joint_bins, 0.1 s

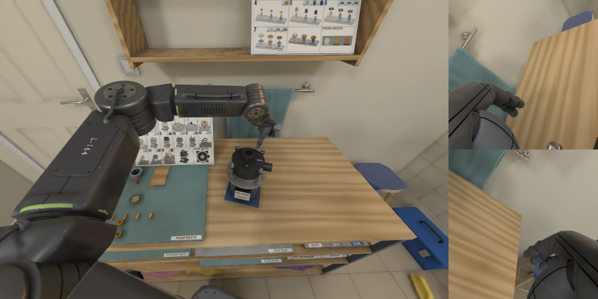R joints 26 107 -4 119 98 -69 29, 419 -385 382, 0 0 -100, 100 0 0, 81, tips 13 -10 103, 18 89 104, 3 90 105, -11 90 102, -24 88 86. L joints 104 25 -100 91 76 -58 47, 592 14 267, 0 0 -100, -90 43 0, 81, tips 13 10 104, 20 -88 105, 5 -85 105, -8 -33 55, -18 -33 50. Torso joints 715. Base. Head 18 42. Camera 133 24 612, 71 23 -67, 31 -95 0

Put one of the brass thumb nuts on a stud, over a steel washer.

128 128 128 128 128 128 128 255 128 128 128 128 128 128 128 128 128 128 128 128 128 128 128 128 129 128 128 129 128 127 255 128 126 128 128 130 128 128 132 128 128 128 128 128 128 128 128 128 128 128 128 128
